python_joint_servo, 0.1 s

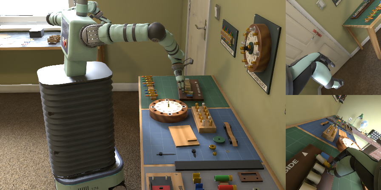R joints 96 61 -116 91 -130 102 -34, 501 -389 39, 21 -12 -97, -53 -85 -1, 1, tips 13 30 105, 13 51 106, 5 36 58. L joints -41 70 60 134 116 -80 21, 301 420 203, 0 1 -100, -94 34 0, 26, tips 13 -12 104, 13 -66 105, 5 -36 62. Torso joints 224. Base. Camera -285 -1783 753, 33 84 -42, 93 -37 -1
right.servo_j([1.676, 1.066, -2.018, 1.591, -2.271, 1.780, -0.587])
right.gripper.move(0.001)
right.move_thumb(0.013, 0.030, 0.105)
right.move_index(0.013, 0.051, 0.106)
right.move_middle(0.005, 0.036, 0.058)
left.servo_j([-0.711, 1.217, 1.046, 2.338, 2.028, -1.397, 0.364])
left.gripper.move(0.026)
left.move_thumb(0.013, -0.012, 0.104)
left.move_index(0.013, -0.066, 0.105)
left.move_middle(0.005, -0.036, 0.062)
torso.move(0.224)
base.move(0.000, 0.000, 0.000)

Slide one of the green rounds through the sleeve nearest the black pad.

right.servo_j([1.684, 1.088, -2.032, 1.642, -2.304, 1.754, -0.594])
right.gripper.move(0.000)
right.move_thumb(0.013, 0.034, 0.104)
right.move_index(0.014, 0.047, 0.104)
left.gripper.move(0.027)
